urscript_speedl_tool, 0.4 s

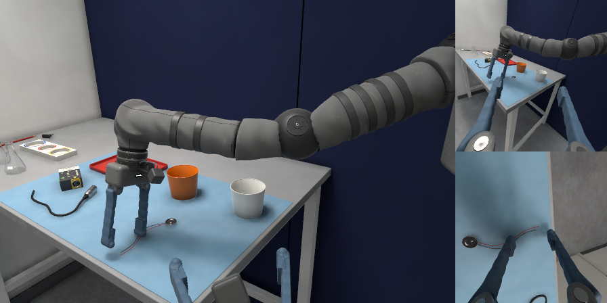R -234 435 629, -15 97 -22, -54 -26 -80, 74. L 0 297 352, -11 7 99, 99 -2 11, 124. Camera 464, 0 36 93, 100 1 0

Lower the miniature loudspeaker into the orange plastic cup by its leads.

speedl(in_tool([0.000, -0.003, 0.009, 0.00, 0.00, 0.00]), a=5) # right
rq_move(103) # right
speedl(in_tool([0.000, 0.000, 0.000, 0.00, 0.00, 0.00]), a=5) # left
rq_move(0) # left
